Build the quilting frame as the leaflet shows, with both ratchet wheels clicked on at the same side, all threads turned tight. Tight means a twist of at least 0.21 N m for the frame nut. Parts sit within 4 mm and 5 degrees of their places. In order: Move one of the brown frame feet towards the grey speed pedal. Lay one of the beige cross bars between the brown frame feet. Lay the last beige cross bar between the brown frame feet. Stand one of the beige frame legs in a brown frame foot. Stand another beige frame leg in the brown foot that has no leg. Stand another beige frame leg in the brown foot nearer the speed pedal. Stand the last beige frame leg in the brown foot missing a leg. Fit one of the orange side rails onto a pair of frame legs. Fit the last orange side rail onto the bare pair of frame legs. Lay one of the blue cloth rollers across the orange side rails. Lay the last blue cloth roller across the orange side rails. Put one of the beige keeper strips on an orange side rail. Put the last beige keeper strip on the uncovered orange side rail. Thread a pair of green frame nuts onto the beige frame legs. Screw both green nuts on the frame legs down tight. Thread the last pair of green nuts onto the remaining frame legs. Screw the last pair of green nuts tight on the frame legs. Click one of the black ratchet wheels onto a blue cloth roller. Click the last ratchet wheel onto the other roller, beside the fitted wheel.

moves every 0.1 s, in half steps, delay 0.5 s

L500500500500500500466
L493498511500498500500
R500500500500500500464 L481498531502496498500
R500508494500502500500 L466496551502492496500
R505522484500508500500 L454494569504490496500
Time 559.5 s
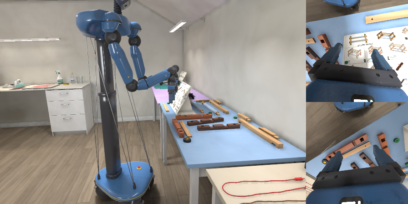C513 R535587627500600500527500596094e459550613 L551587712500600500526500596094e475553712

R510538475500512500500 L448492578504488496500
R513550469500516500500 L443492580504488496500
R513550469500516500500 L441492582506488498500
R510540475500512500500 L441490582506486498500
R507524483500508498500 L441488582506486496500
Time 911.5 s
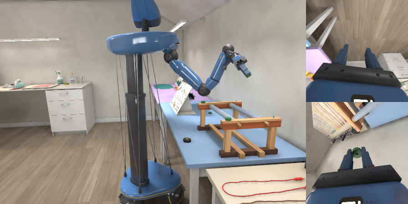C513 R643529546532566432546551572028e593561607 L442598789493594534401489509052e456590705

R457442451479476513500
R458444454481478512500
R466456464482482509500
R475470475487486505500
R488484487
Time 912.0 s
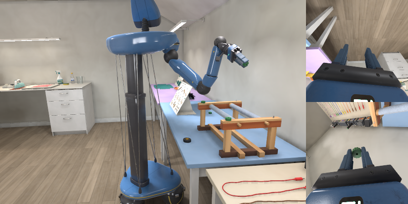C513 R630511530543555428522571567028e588555592 L442598789493594534401489509052e456590705

R497494497498498501500
hold
hold
hold
B497497495
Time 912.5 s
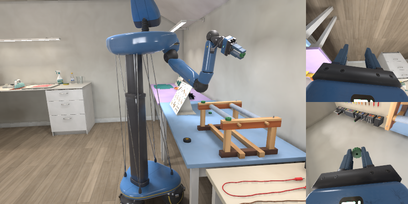C513 R621500520551548428504581558028e580549580 L442598788493594534401489509052e456590705

B493491486
R500502496 L499498498 B489484476
B485478468
B481474461
B478471456
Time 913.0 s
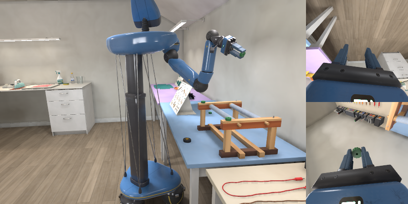C513 R621499520551548428504582557028e579548579 L442598789493594534401489509052e456590705

B476468452
B476467450
B476468450
B477470452
B479473456
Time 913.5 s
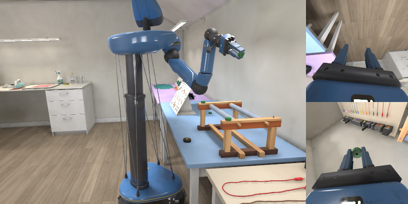C513 R606500492542548423510582557028e573549559 L460598779497594534403489521052e462590697

B482476462
B486480470
B490485478
B494492487
B498497494
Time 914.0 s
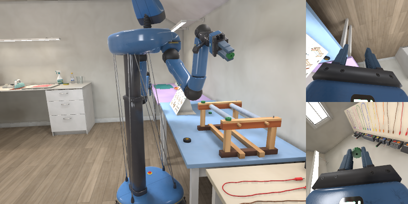C513 R575500449527548417521582554028e555549521 L485598759503594534408489539052e472590677

B499494492
B498486483
B495478472
B493471464
B491465457
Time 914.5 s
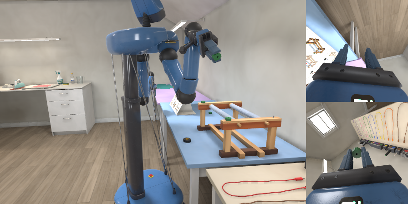C513 R557500431520548415526581552028e542549502 L496598748506594534412489547052e476590666

B490461452
B490459449
B490460448
B490462449
B491465454
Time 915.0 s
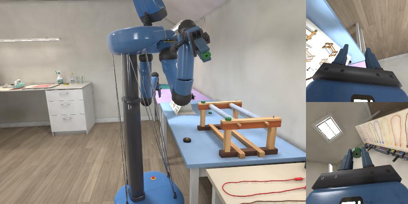C513 R542499416511548413530582549028e534549489 L511598737510594533417489555052e482590658

B492468459
B493474466
B495481475
B498489486
hold
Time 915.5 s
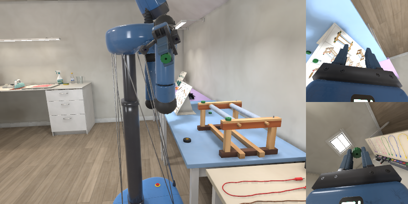C513 R505500385494548413539582542028e512549459 L537598706516594531430489570052e494590635

hold
hold
hold
hold
hold
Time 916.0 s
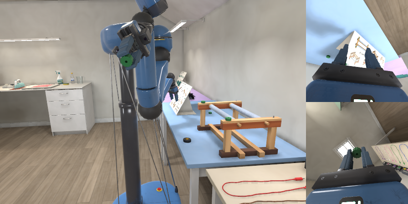C513 R483500372486548414543581538028e496549444 L547598688519594529437489577052e498590621

hold
hold
hold
hold
L516506487498498499500
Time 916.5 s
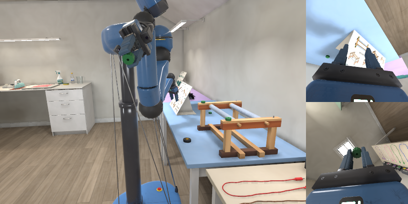C513 R484500373486548414543582538028e496549444 L547598690519594529437489577052e498590621

L536512472496496500500
L554520460493494501500
L567524455493492501500
L578528460491492501500
L588530468491492501500
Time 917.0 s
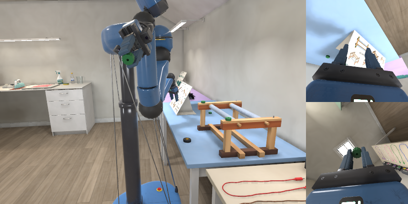C513 R484499373486548413543582538028e496549444 L548598689519594529436489576052e498590621

L590528482490492502500
L594526495490492502500
L595522506490492502500
L594520514491492505500
L593518522491492505500
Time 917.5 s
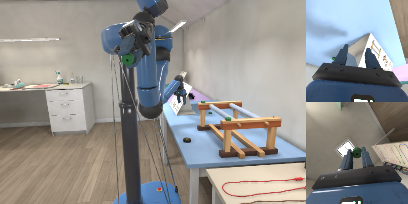C513 R484500373486548414543582538028e496549444 L565605679516596524431493573052e500591625

L591516526489492504500
L590512534489492504500
L587510540489492504500
L586510543489492504500
L585508545489492504500
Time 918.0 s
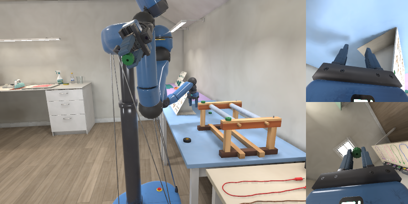C513 R484500373486548414543582538028e496549444 L591612679510598517426496567052e519589636

L581506545490492502500
L574504545492494503500
L559502536493494501500
L541498526496496500500
L519498517497498501500
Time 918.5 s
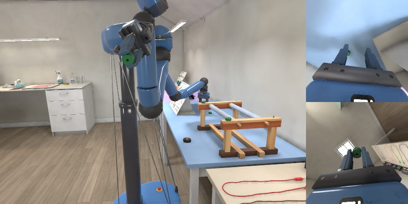C513 R484500373486548414543582538028e496549444 L616616689503600507421498561052e543579648

L506498507
hold
hold
hold
L502518501
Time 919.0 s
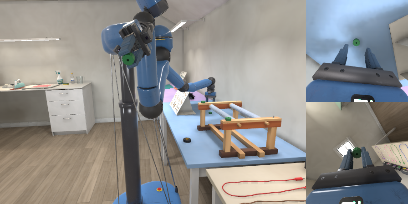C513 R484500373485548414543582538028e496549444 L632616698500600500418500557052e561562659

L503538499
L501548498
L498552499501500498500
L498548499
L500542500
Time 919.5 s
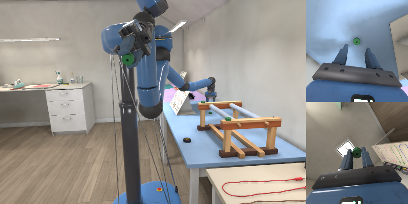C513 R484500373486548414543582538028e496549444 L633617698500600500418500557052e563561660

L502532501
L500526500
L498514499
hold
L500500500
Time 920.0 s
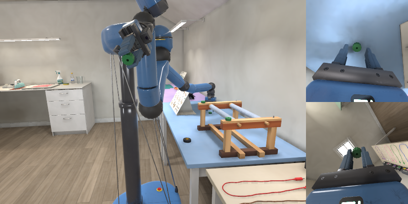C513 R484500373486548414543582538028e496549444 L633630698500600500418500557052e563560660

L500500500500500500460
L500500500500500500460
L500500500500500500460
L500500500500500500460
L500498500500500500465
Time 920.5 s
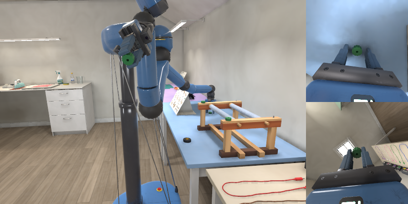C513 R484500373485548414543582538028e496549444 L633635698501600500418500557052e564559661

hold
hold
hold
hold
hold
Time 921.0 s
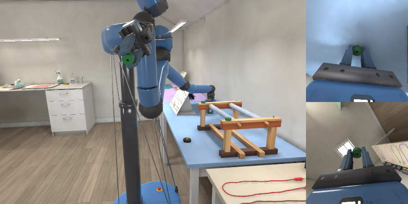C513 R484500373486548414543582538028e496549444 L633635698501600500418500557028e564559661

hold
L499484502
L499464502
L500446500
L501436494500498500500
L508442471499488502500
L515456445498476504500
L522472423499472502500
L525484406499470502500
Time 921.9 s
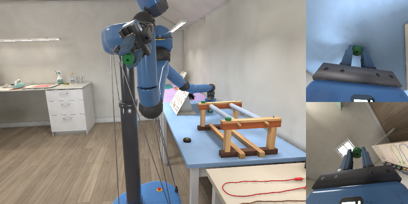C513 R484500373485548414543582538028e496549444 L633631698501600500418500557028e563560660

L525488402499472502500
L522490403500472500500
L521494407500474500500
L518494412499476502500
L516494428500480500500
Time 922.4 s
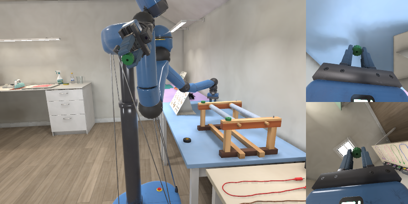C513 R484499373485548413543582538028e496549444 L636618687500600500410500544028e563563655

L511496450500486500500
L505498474
L501498492
L499498502498500499500
hold
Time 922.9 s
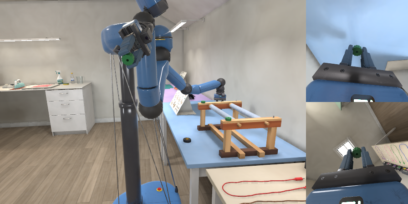C513 R484500373485548414543582538028e496549444 L642615661498600500402498519028e566564642

hold
R500492500e500492500 L500494500e500494500
R500480500e500480500 L501480498e500482500
R500468500e500468500 L500466500e500468500
R498458499e501458498 L498456499e500460500
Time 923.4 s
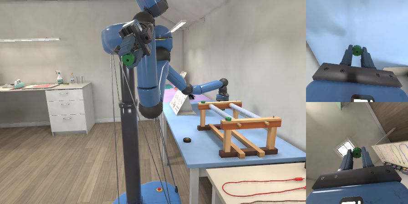C513 R484500373486548414543582538028e496549444 L643615654498600500401498513028e566564639

R497448501e498450495 L497448501e500458500
R499452502e499454497 L500452500e500458500
R500460500e500460500 L500460500e500458500
R500458500e500460500 L500460500e500460500
R500460500e500460500 L500462500e500460500
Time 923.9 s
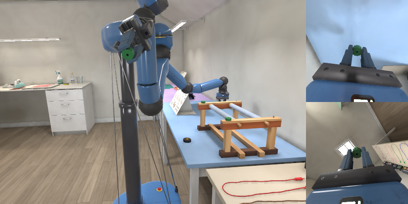C513 R484495373485548414543582538028e496544444 L643610654498600500401499513028e566560639

R500460500e500460500 L500458500e500460500
R500460500e500460500 L500458500e500460500
R499460502e500462500 L500462500e500460500
R499460502e500460500 L500462500e500460500
R500460500e500460500 L500460500e500460500
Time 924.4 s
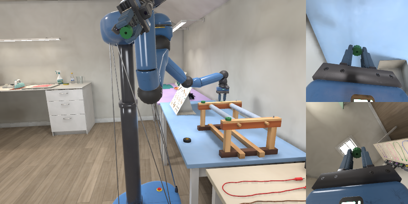C513 R484482373486548414543582538028e496532443 L643598654498600500401499513028e566549639

R500462500e500462500 L500460500e500460500
R500468500e500468504 L499468502e498462499
R498480499e501478507 L499480502e498468499
hold
hold
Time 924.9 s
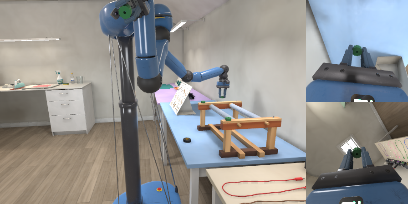C513 R484471373486548414543582538028e496521443 L643587654498600500401499513028e566538639

hold
hold
hold
R517514505502504496500 L503496477500494500500
R538532512504506491500 L507494453500488500500
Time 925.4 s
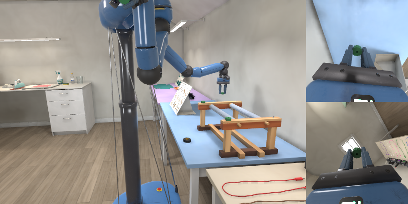C513 R484465373486548414543582538028e496514444 L643580654498600500401499513028e566529640

R559548519506510487500 L512494431500482500500
R573562523506512485500 L516492413500478500500
R580566526505514483500 L516492402500476500500
R580566528506514481500 L514492402500474500500
R579566529508514482500 L511490403500472500500
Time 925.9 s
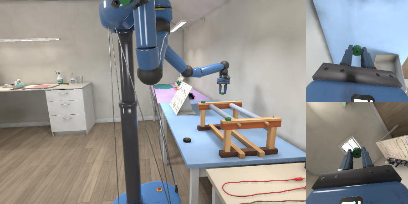C513 R486466374485549414545581538028e498515445 L644579652499600499401499511028e566529639

R578566531507514483500 L509490404501472498500
R577566533507514483500 L507492412501474498500
R577566533508514482500 L506498426499476497500
R579564534508514482500 L505508454498484499500
R581564535507514483500 L502516481500492500500
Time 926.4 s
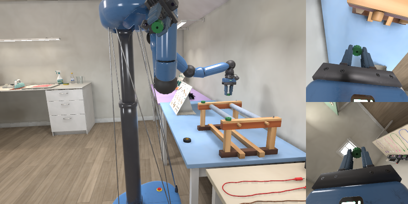C513 R505482380483555418561571536028e513526453 L647578628498600500401498490028e569528628

R581564539507514483500 L500512496
R578562540509514484500 L500506500
R577562539509512484500 L499502502
R578564540507512483500
R578562540507514483500
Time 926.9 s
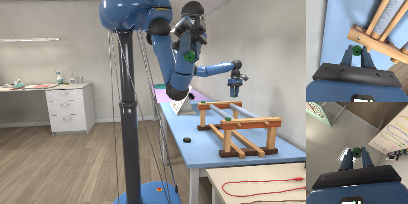C513 R527501389482563425576557530028e527536466 L649577607500600500405500468028e571525618

R578560542509514484500
R579560545509514484500
R579560545507514483500
R578560547507514483500
R577558548508516486500
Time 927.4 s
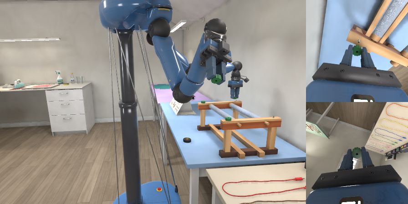C513 R550519400483571432587543523028e535542480 L649579606500600500406500467028e571525618

R576556550508516486500
R577554553509514484500
R577554555509514484500
R576552557511516485500
R577548559511518485500
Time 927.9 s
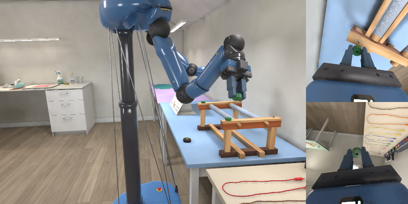C513 R572536412485578439595528512028e540545489 L649579606500600500406500467028e571525618

R575546563511518485500
R574544567512518488500
R573542568512518488500
R574538571513518486500
R572534575514518487500
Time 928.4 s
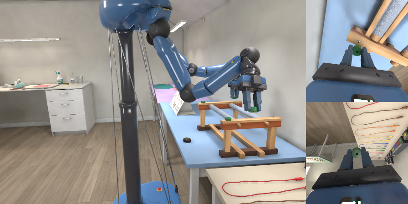C513 R593552427487585448599515499028e545545496 L649579606500600500406500467028e571525618

R571530578516520489500
R569528582516522489500
R568524584516522489500
R567522583517522490500
R568520586518522488500
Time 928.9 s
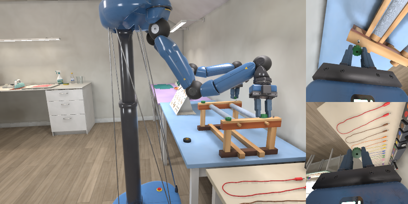C513 R614564446489591460598504482028e553542500 L649579606500600500406500467028e571525618

R567518588518524488500
R565516587520524489500
R563510586520526489500
R558506577518526488500
R549502564516522489500
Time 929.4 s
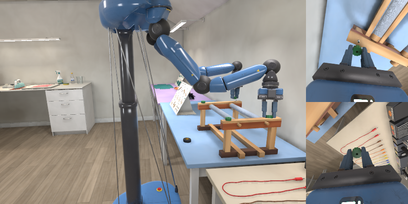C513 R634572468491597476593499462028e565535504 L649579606500600500406500467028e571525618

R529508539511516494500
R512516518506508496500
R505514504
hold
R501500498500500500500
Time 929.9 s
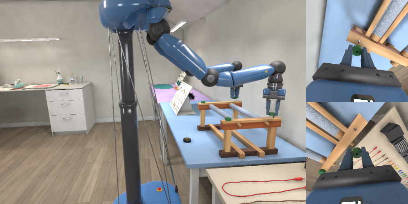C513 R651576492497600494581499441028e575527509 L649579606500600500406500467028e571525618

hold
hold
hold
R504500506 L502500490
R512502514 L507500479
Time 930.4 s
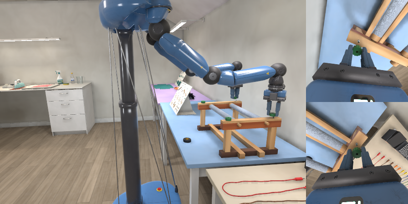C513 R656579498500600500576500435028e577525510 L649579606500600500406500467028e571525618

R515502515 L508502477498500499500
R514502513 L506502481
R509500508 L506500487
R505500504 L502500494
R500504500 L498506499
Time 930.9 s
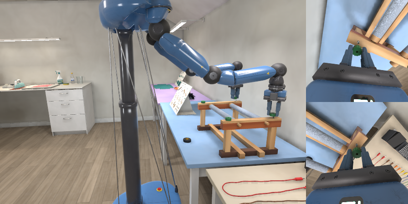C513 R657579499500600500576500435028e577524510 L650579605500600500406500467028e571525617

R498508499 L498510499
R498512499 L498512499
R500512500 L500512500
R500508500 L500508500
hold
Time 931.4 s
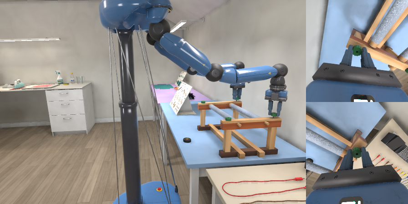C513 R660580501500600500576500435028e580521511 L651580601500600499406500467028e573522615

hold
R500504500500544500500 L500506500499542502500
R500504500500586500500 L500506500500586500500
R500504500500600500500 L500506500500600500500
R500504500500596500511 L499506502500602500500
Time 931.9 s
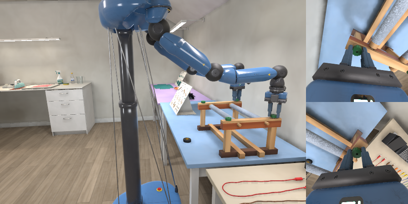C513 R659582501500600500576500435028e580521511 L651582601500600500406500467028e573522615

R500502500500556500500 L499506502500602500500
R500500500500508500500 L500506500500602500500
R500500500500456500500 L500506500500602500500
R500500500500416500500 L499506502500602500500
R502498501500400500500 L499506502500602500500
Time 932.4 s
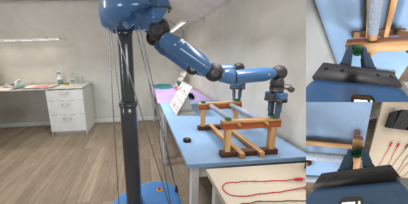C513 R659582501500600500526500404028e580521511 L651582601500600500403500526028e573522615

R502498501500396500500 L499506502500602500500
R500500500500394500500 L500506500500602500500
R500500500500394500500 L500506500500602500500
R502500501500396500500 L499506502500602500500
R502500501500396500500 L499506502500602500500
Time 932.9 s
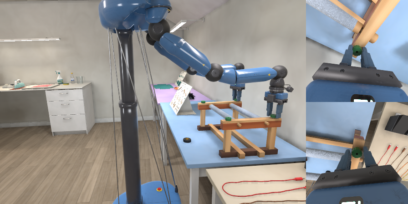C513 R659582501500600500552500415039e580521511 L651582601500600500466500594028e573522615

R502500501500396500500 L499506502500602500500
R500500500500396500500 L499506502500602500500
R500500500500396500500 L499506502500602500500
R500500500500396500500 L499506502500602500500
R502500501500396500500 L500506500500602500500
